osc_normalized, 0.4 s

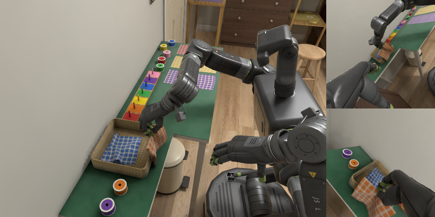R 546 126 955, 4 0 -100, 99 11 4, 0, tips 15 45 122, 21 55 125, 5 52 124, -13 48 122, -28 50 109. L 287 336 1083, 0 0 -100, -86 52 0, 96, tips 15 12 123, 21 -106 124, 4 -106 125, -13 -107 122, -28 -104 102. Base. Camera 446 702 1598, 7 -74 -67, -100 -9 -1

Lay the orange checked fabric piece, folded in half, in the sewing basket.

[0.156, -0.009, -0.097, -0.004, -0.031, 0.016, 1.00, 0.000, 0.000, 0.000, 0.000, 0.000, 0.000, 0.000, 0.000, 0.000, 0.000, 0.000, 0.000, 0.000, 0.000, 0.000, 0.000, 0.000, 0.000, 0.000, 0.000, 0.000, -1.00, 0.000, 0.000, 0.000, 0.000, 0.000, 0.000, 0.000, 0.000, 0.000, 0.000, 0.000, 0.000, 0.000, 0.000, 0.000, 0.000, 0.000, 0.000]
